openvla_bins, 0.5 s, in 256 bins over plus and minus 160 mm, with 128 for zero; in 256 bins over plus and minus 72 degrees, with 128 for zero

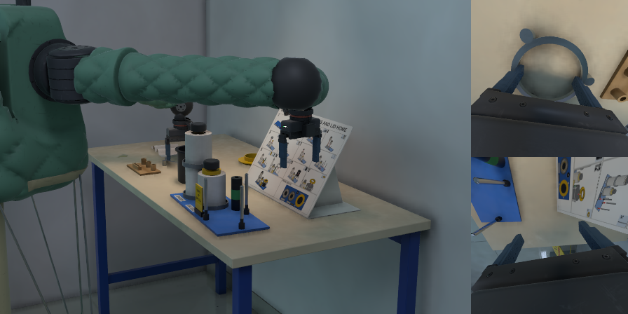R 185 11 2089, 0 97 24, 82 -14 56, 110. L -203 6 2778, 0 97 24, -94 8 -34, 96. Base. Camera 697, 0 -97 -24

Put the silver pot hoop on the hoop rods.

128 128 128 128 128 128 254 128 101 122 128 129 129 230 128 128 128
